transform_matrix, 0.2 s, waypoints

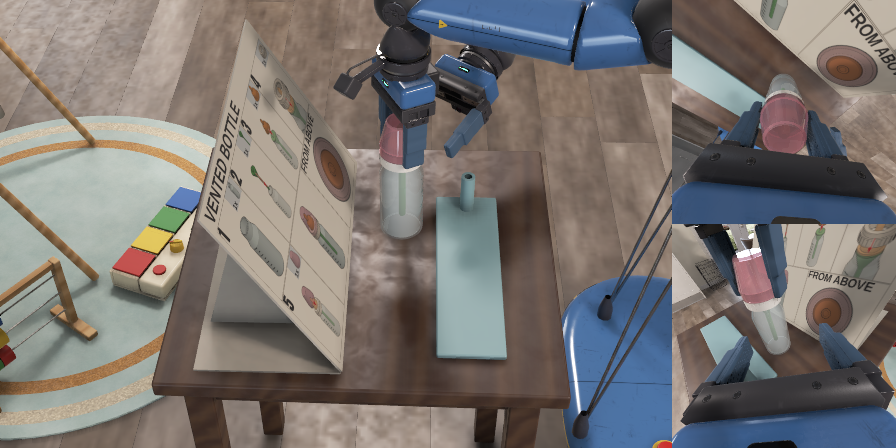R 502 -12 111, 57 74 -34, 79 -61 1, 94. L 532 71 155, 1 0 -100, 46 -89 1, 60. Camera 505 1159 1011, 8 -73 -68, -100 -8 -4
right matrix: 0.201 0.794 0.574 0.502 0.274 -0.608 0.745 -0.012 0.940 0.008 -0.340 0.111; gripper: 0.094
left matrix: 0.887 0.463 0.011 0.532 0.463 -0.887 -0.002 0.071 0.009 0.007 -1.000 0.155; gripper: 0.060

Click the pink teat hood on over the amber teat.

right matrix: 0.205 0.793 0.574 0.505 0.273 -0.609 0.745 -0.012 0.940 0.004 -0.341 0.110
left matrix: 0.886 0.463 0.002 0.531 0.463 -0.886 -0.003 0.071 0.000 0.004 -1.000 0.139; gripper: 0.050
